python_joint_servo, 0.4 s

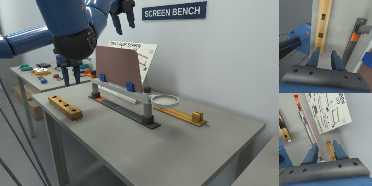R joints -21 13 125 0 -109 129, 517 -42 371, 46 19 -87, 86 -34 38, 50. L joints -9 -7 111 0 -104 -91, 384 168 147, 0 0 -100, 98 -18 0, 39. Torso joints 832. Base. Camera -95 -592 387, 74 59 -33, 62 -79 -2
right.servo_j([-0.375, 0.234, 2.181, 0.007, -1.895, 2.258])
right.gripper.move(0.050)
left.servo_j([-0.158, -0.131, 1.939, -0.001, -1.808, -1.594])
left.gripper.move(0.039)
torso.move(0.832)
base.move(0.000, 0.000, 0.000)

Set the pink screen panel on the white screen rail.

finish()
